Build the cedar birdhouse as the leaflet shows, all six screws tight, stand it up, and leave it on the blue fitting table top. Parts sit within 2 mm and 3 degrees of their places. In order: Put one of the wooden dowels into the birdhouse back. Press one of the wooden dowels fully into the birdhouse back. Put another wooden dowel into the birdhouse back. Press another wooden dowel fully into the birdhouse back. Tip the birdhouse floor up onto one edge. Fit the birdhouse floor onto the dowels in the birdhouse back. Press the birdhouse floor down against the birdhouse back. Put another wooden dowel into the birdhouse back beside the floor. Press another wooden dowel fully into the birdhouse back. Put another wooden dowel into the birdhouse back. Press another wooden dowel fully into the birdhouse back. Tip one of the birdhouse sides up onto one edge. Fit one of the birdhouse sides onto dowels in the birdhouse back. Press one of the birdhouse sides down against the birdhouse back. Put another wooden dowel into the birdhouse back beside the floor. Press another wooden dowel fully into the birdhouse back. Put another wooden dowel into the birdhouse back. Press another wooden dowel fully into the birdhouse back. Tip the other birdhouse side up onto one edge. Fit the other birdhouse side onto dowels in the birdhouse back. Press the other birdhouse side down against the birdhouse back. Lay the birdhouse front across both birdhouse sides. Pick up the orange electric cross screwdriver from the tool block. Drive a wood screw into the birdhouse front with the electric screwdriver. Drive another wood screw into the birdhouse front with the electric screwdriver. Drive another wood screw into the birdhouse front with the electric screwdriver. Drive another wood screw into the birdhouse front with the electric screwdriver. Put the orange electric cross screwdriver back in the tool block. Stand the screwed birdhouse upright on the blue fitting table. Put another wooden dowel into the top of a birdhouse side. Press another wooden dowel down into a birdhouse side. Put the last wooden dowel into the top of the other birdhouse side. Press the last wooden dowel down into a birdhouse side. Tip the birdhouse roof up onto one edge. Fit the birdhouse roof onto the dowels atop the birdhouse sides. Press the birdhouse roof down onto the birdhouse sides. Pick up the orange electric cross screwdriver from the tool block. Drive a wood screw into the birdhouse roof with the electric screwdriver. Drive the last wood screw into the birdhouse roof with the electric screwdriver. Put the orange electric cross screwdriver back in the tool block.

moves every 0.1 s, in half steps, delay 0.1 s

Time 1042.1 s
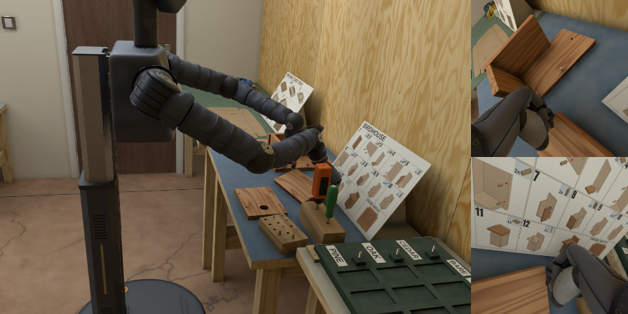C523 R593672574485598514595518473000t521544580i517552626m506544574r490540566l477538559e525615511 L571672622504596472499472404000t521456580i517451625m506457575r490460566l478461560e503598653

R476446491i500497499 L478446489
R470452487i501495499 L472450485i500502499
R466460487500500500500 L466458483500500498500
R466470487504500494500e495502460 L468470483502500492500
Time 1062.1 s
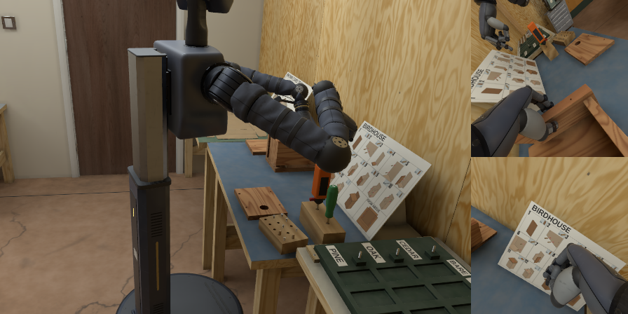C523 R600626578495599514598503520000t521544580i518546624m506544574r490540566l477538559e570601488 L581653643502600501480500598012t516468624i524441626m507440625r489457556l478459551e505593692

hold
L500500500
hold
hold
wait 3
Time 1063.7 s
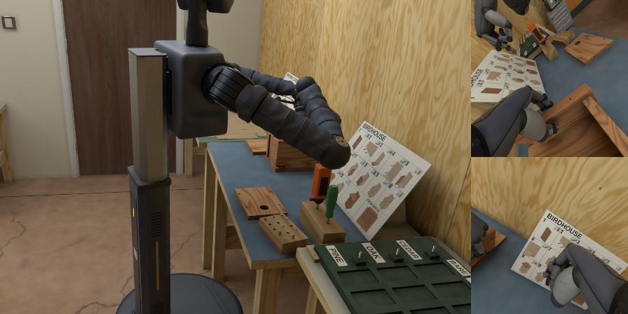C523 R590626595501599511599498515000t521544580i518546624m506544574r490540566l477538559e576608511 L581653644502600500480500598018t516471625i524438625m507438626r489457556l478459551e505593692

R444500593498508492500e515484618 L502458518t500504500i500494500m500494500r500502506l501502505
R446502591496506492500e519450614 L503464528r500501504l501501504
R448506589496506490500e517430608 L505476530i499500500r500500503l501501503
R452522583496506492500e502444602 L503490522r500500502l500500502
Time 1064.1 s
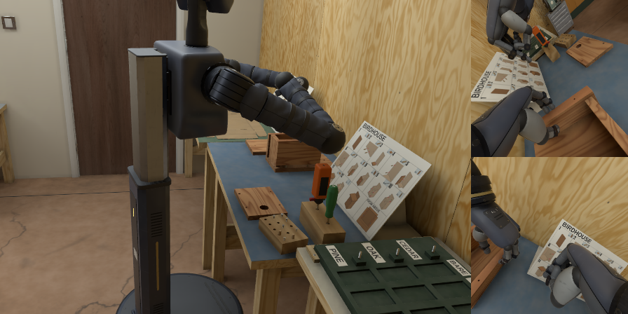C523 R578626615507599509599492510000t521544580i518546624m506544574r490540566l477538559e580605537 L581646647502600500480500598031t515476625i525430626m507430626r490459561l478460555e504589694

R454540579498506494500e484476596
R458556571498506494500e478482588 Lr500500502l500500502
R463562563498504494500e478474580 Lr500500502
R471556549500504496500e479478564 L500498498r500500502l501500502
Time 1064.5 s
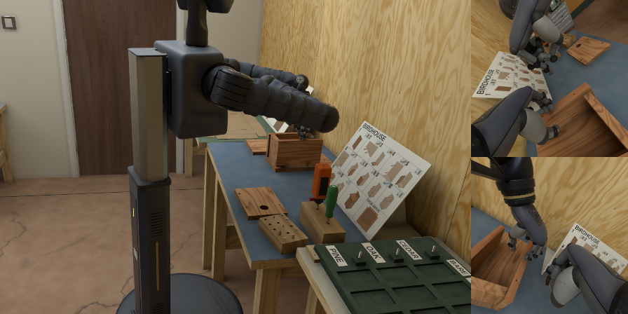C523 R569634631514599506599486506000t521544580i518546624m506544574r490540566l477538559e578596557 L581645650502600500480500598030t515476625i524431626m507430626r490459563l478460557e504589694

R477544537500504498500e479496546 Lr500500502
R487522522
Ll500500501
R500500498 Lr500501501
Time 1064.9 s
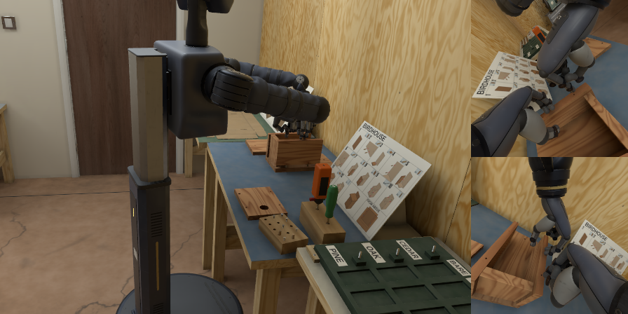C523 R564643640516599505599484503000t521544580i518546624m506544574r490540566l477538559e573594568 L581645650502600500480500598030t515476625i524431626m507430626r490459565l479461559e504589694

hold
hold
hold
R500506500 L500504500
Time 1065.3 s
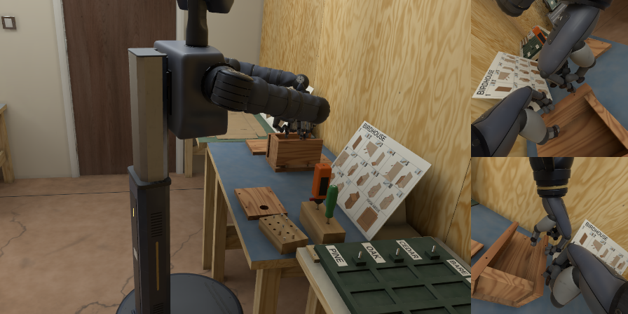C523 R564643640516599505599484503000t521544580i518546624m506544574r490540566l477538559e573594568 L581645650502600501480500598030t515476625i524431626m507430626r490460566l478461559e504589694

R500512500 L500510500
R500516500 L500514500
R500518500 L500518500
R500522500 L500524500
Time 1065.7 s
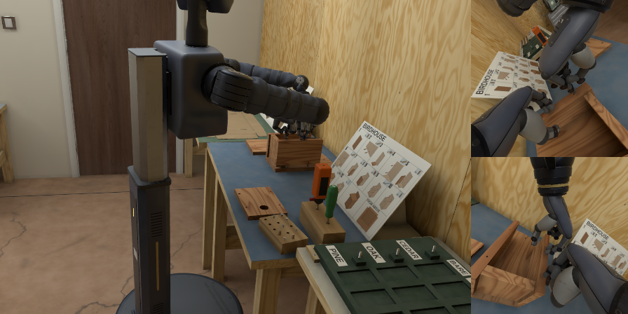C523 R564645640516599505599484503000t521544580i518546624m506544574r490540566l477538559e573596568 L581645650502600500480500598030t515476625i524431625m507431626r490460566l478461559e504589694

R500524500 L500530502
R502528500i499502501 L502534502
R502532500 L502538504i500497501
R502538500i499502501 L502540506
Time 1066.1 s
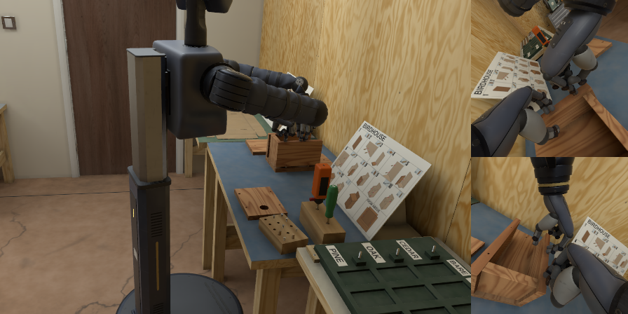C523 R564648640517598506598483503000t521544580i518546624m506544574r490540566l477538559e573597568 L581647649503600499480501598028t515476625i523434624m507432625r490460566l478461559e504591694

R504544500496498502500i499502501 L502544506i501495502m500497501
R504548500 L502546506i501494502
R504550500i499503501 L502548508i501492502m499496501
R504550500 L504546510m500495502
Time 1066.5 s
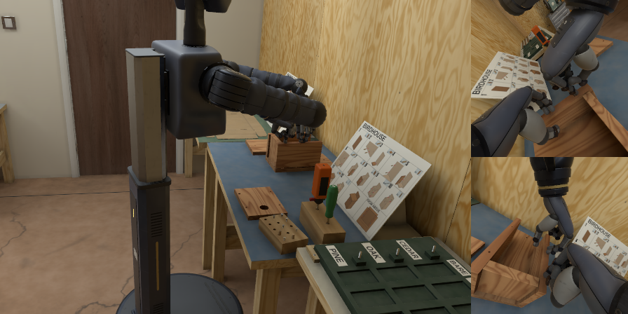C523 R564649640519598507598481503000t521544580i517546624m506544574r490540566l477538559e572598568 L581649648503600499480502598026t515476625i523435624m506433624r490460566l478461559e504592693

L504544510i501490503m500494502
Ri499503501 Li501489504
Ri499503501 Li502488504m500493503
Li502487504
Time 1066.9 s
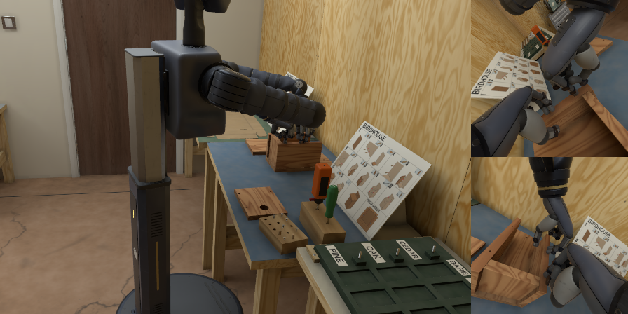C523 R563650640519598508598480503000t521544580i517547624m506544574r490540566l477538559e572599567 L581649648504600498480502598026t515476625i523435624m506433624r490460566l478461559e504593693

Li502486504m500493503
Ri499503501 L504546508i502485503m500493502
L504550508m500493502
R508550500 L504556506i502484503m500493502
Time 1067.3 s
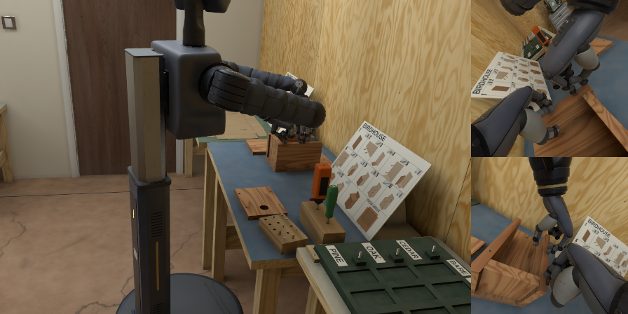C523 R563650640519598508598480503000t521544580i517548624m506544574r490540566l477538559e572599568 L581649649504600498480502598027t515476625i523434625m506432625r490460566l478461559e504593693

Re496512500 L504560506i502484503m500493502
R508552500 L502564506i502483503
Li502482503m500492502
Li502481503
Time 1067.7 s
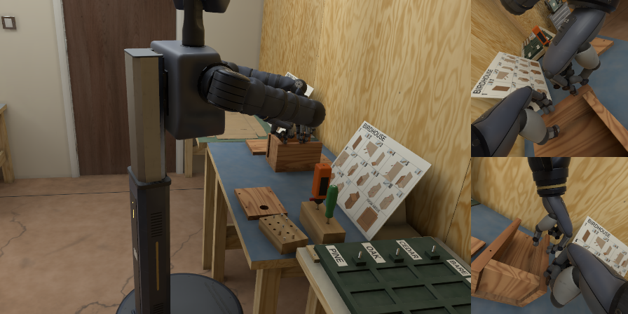C523 R563650640520598508598480503000t521544580i517549625m506544574r490540566l477538559e572598568 L581649649504600497480503598027t515476625i523435625m506432625r490460566l478461559e504593693

Li503480503m501491502
hold
Li503479502
L502564506i503478502
R508550502 L502562506i503478502m501491502
R508540500i499501500 L502548506i503477503e502500498
R508528500 L502532504
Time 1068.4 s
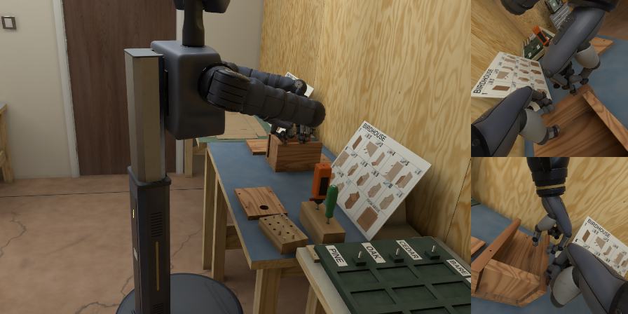C523 R563650640520598508598480503000t521544580i517549625m506544574r490540566l477538559e572598568 L581649649504600497480503598029t515476625i524433624m506431625r490460566l478461559e504593693

R510508500 L502508502i503478503
R506486502i499502500 L502484500i502480502
R504466500i499503501 L502464498i501490500m499498501
R500452498i500499500 L500450498i498513499m499503500
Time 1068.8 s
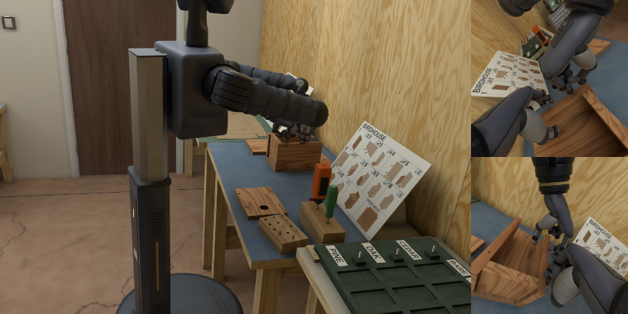C523 R564648640517598505599483504000t521544580i517550625m506544574r490540566l477538559e573598568 L582647650502600499480501598043t515476625i526412627m507423627r490460566l478461559e504591694

R496468498i500498500e504478504 L496468498i498518499m499507499
Li498515498m500507498
Li499507499
hold
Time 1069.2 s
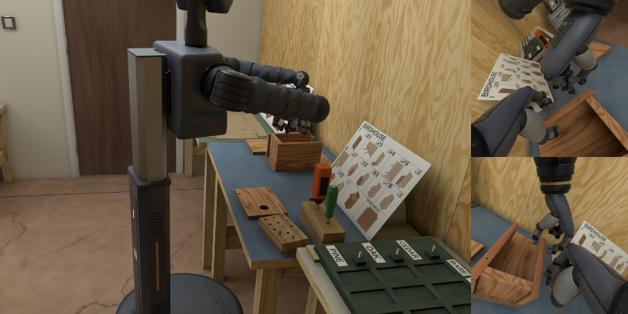C523 R564642640517598505598483504000t521544580i517548625m506544574r490540566l477538559e574594568 L581641650502600501480500598031t515476625i524429626m506430626r490460566l478461559e504588694

hold
R498500498 L498500498
hold
hold
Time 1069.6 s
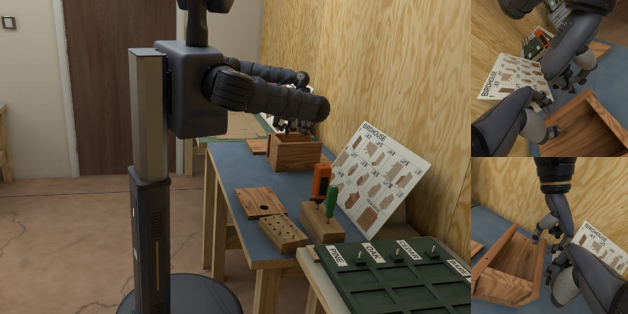C523 R564642640516598505599483504000t521544580i517548625m506544574r490540566l477538559e574594568 L582641650502600500480500598030t515476625i524430626m506431625r490460566l478461559e504588694

hold
hold
hold
hold
L500504498
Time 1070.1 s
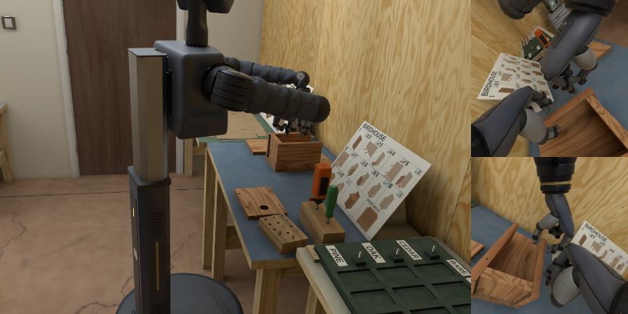C523 R564642640516598505599483504000t521544580i517548625m506544574r490540566l477538559e574594568 L582641650502600500480500598030t515476625i524430626m506431625r490460566l478461559e504588695

hold
L500502500
hold
hold
B499500497
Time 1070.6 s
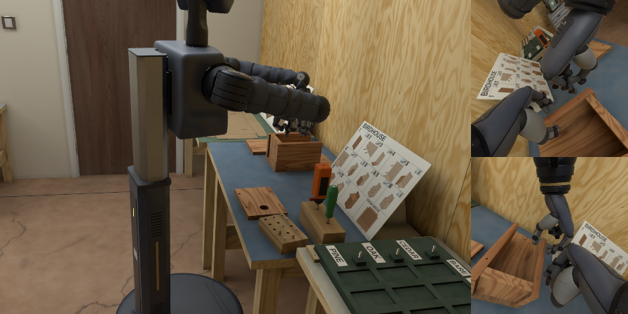C523 R564642640516599505599483504000t521544580i517548625m506544574r490540566l477538559e574594568 L582642650502600500480500598030t515476625i524430626m506431625r490460566l478461559e504588694

B496500487
B491500472
R500500496 L500500494 B486501456
B482501443
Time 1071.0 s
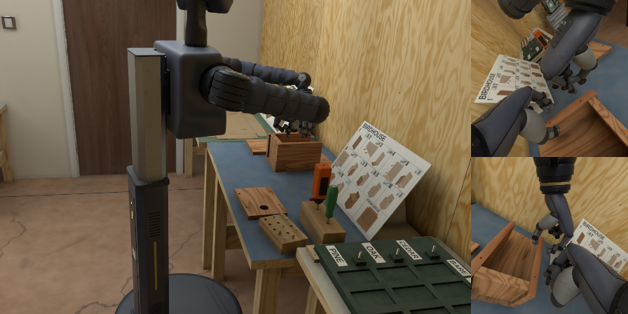C523 R565642636517599504599483501000t521544580i517548625m506544574r490540566l477538559e572594564 L583642646502600500483500599030t515476625i524430626m506431625r490460566l478461559e506588692

B479501433
R500500496 B476502427
R498500498500502500500 L500500500 B475502422
L498498498 B475502422
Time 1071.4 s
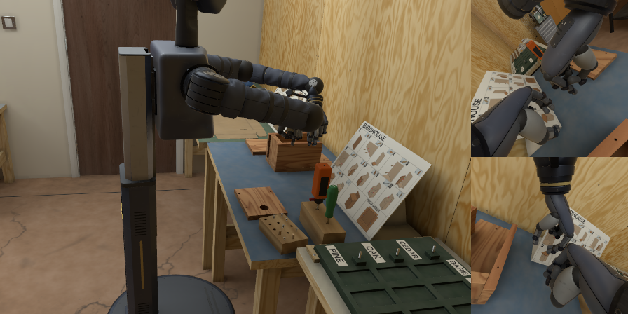C523 R567642613517599502597483483000t521544580i517548625m506544574r490540566l477538559e561594541 L586642619502600500501500600030t515476625i524430626m506431625r490460566l478461559e519588679

B477502426
B478502432
R502500502 B481501442
L500502504 B485501454
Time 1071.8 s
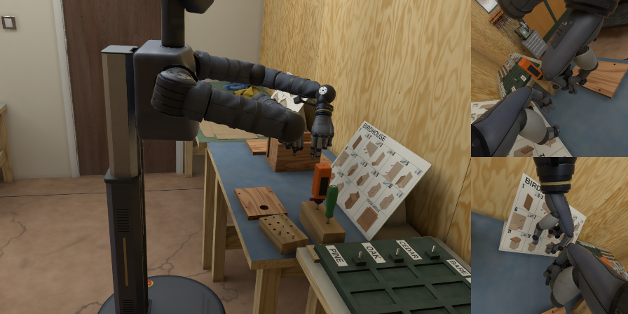C523 R564642586517599498591483462000t521544580i517548625m506544574r490540566l477538559e543594517 L584641588502600500523500597030t515476625i524430626m506431625r490460566l478461559e532588661

R500500504 B490501468
L502502504 B494501484
R502502504500498500500 L502502504
hold
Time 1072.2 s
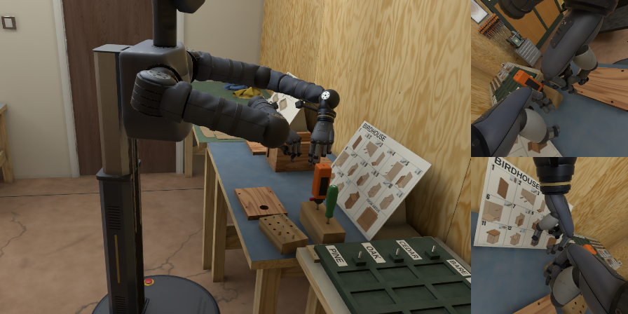C523 R560642574517599496586483453000t521544580i517548625m506544574r490540566l477538559e532594508 L580642573502600500533500594030t515476625i524430626m506431625r490460566l478461559e536588652

hold
L500500500
hold
hold
